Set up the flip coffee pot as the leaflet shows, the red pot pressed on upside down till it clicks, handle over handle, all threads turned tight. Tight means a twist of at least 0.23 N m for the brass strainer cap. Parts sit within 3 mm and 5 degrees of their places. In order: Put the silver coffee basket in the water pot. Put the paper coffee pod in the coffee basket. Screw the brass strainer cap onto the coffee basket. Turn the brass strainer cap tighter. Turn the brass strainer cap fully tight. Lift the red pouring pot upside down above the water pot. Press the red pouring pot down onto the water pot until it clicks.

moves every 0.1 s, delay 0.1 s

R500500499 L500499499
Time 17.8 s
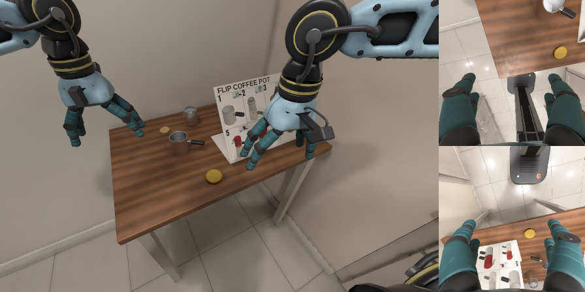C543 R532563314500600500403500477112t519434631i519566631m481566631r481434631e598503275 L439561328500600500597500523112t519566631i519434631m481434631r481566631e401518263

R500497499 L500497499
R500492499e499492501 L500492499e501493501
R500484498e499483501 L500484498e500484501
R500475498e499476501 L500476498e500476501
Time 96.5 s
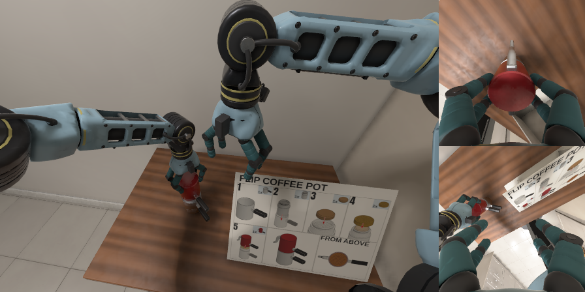C543 R509564312500600500577500437076t519454631i519546631m481546631r481454631e584519300 L475621337500600500579500562055t519535630i519464631m481464631r481536631e431532283

L499508498i501532491m501532491r501468491e497511502
L499507498i501532491m501532491r501468491e495511501
L499506498i501532491m501532491r501468491e495511501
L499508498i501532491m501532491r501468491e498509501
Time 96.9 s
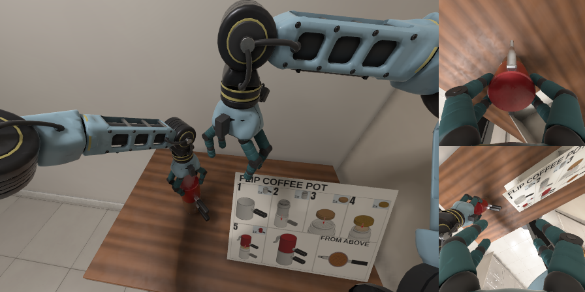C543 R509564312500600500577500437076t519454631i519546631m481546631r481454631e584519300 L475624337500600500579500562055t519535630i519464631m481464631r481536631e431535284

L499510499i501532491m501532491r501468491e501509502
L499513499i501532491m501532491r501468491e502509502
L499513499e501508501
Le501507501
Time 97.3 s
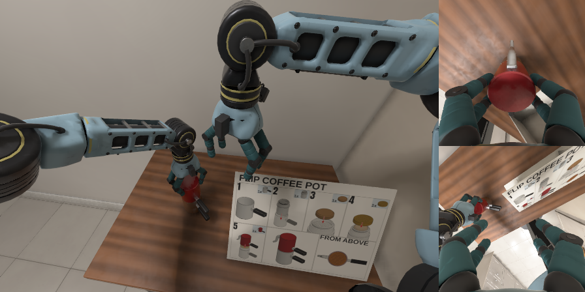C543 R509565312500600500577501437076t519454631i519546631m481546631r481454631e584519301 L475625338500600500579500562055t519535630i519464631m481464631r481536631e430537285

hold
hold
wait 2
L498504498
L498496498
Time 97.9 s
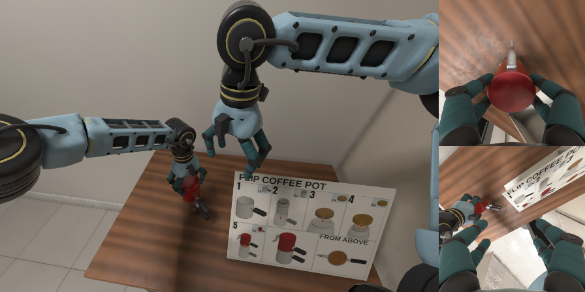C543 R509564313500600500577501437076t519454631i519546631m481546631r481454631e584519302 L475625338500600500579500562055t519535630i519464631m481464631r481536631e430537286

L499492499
L499489498
hold
L500492496
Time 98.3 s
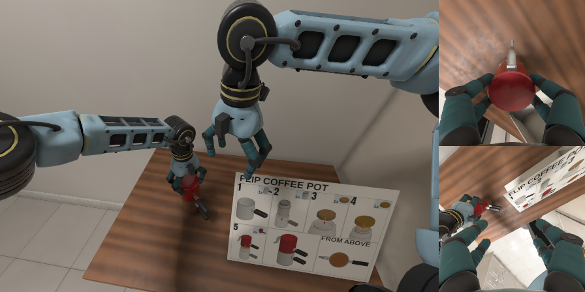C544 R509564312500600500577500437076t519454631i519546631m481546631r481454631e584519299 L475623337500600500579500562055t519535630i519464631m481464631r481536631e430535283

hold
hold
hold
hold
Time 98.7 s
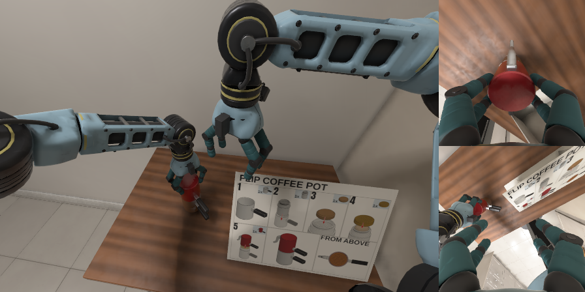C543 R509564312500600500577500437076t519454631i519546631m481546631r481454631e584519300 L475622337500600500579500562055t519535630i519464631m481464631r481536631e430535284

hold
hold
hold
L499500498
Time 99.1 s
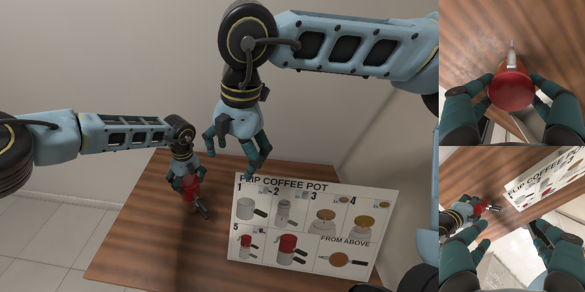C544 R509564312500600500577500437076t519454631i519546631m481546631r481454631e584519300 L475622337500600500579500562055t519535630i519464631m481464631r481536631e430535283

L499502499
L499504499
L500504498
L500502498
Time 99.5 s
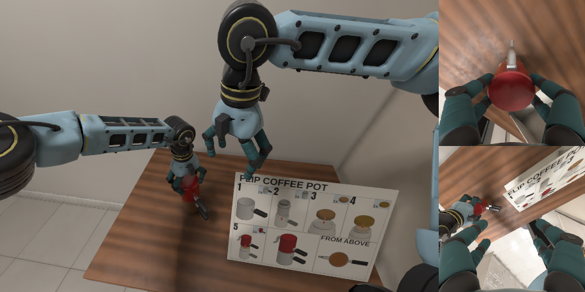C544 R509564312500600500577500437076t519454631i519546631m481546631r481454631e584519300 L475623337500600500579500562055t519535630i519464631m481464631r481536631e430535284

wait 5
L500497498
hold
hold
hold
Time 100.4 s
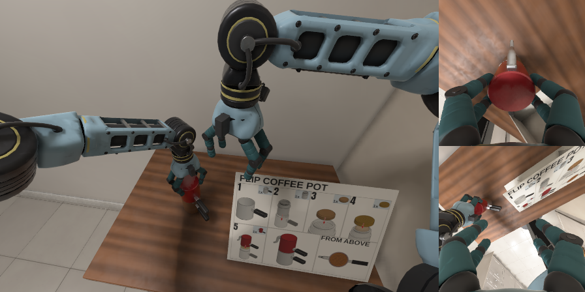C543 R509564312500600500577500437076t519454631i519546631m481546631r481454631e584519300 L475624337500600500579500562055t519535630i519464631m481464631r481536631e430536284

Lt500490499i500516498m500517498r500484498
Lt500501500i500501500m500501500r500501500
Lt500502500i500498500m500498500r500502500
Lt500504500i500496500m500496500r500504500
Lt500510500i500490500m500490500r500509500
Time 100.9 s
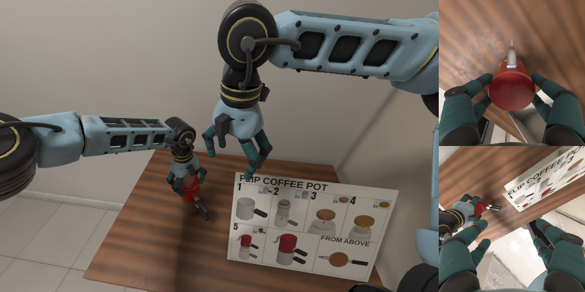C543 R509564312500600500577500437076t519454631i519546631m481546631r481454631e584519300 L475624337500600500579500562060t519538631i519462631m481462631r481538631e430536284

Lt499518500i500482500m500482500r500517500
Lt499515500m500487500r500514500
Lt499508500i500492500r500508500
Lt500501500m500498500
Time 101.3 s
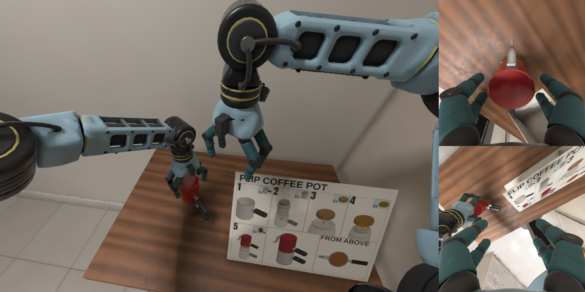C543 R509564312500600500577500437076t519454631i519546631m481546631r481454631e584519300 L475624337500600500579500562091t519554631i519446631m481447631r481552631e430536284

hold
Li500501500
hold
Lm500501500
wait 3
L500494499
L500485499
L500471499
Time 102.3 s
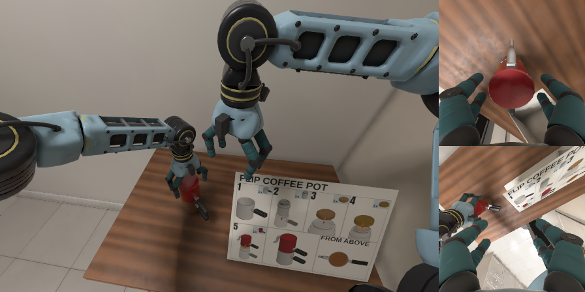C543 R509564312500600500577500437076t519454631i519546631m481546631r481454631e584519300 L475623337500600500579500562091t519554631i519446631m481447631r481553631e430536284

L499458498
L499448498
L499444498e498474491
L500453498
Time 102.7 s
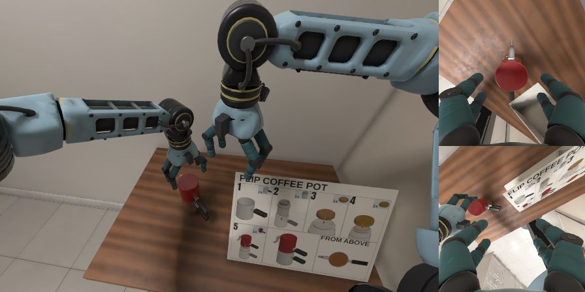C543 R509564312500600500577500437076t519454631i519546631m481546631r481454631e584519300 L475608337500600500579500562091t519554631i519446631m481447631r481553631e428529282

L500471499
hold
hold
hold
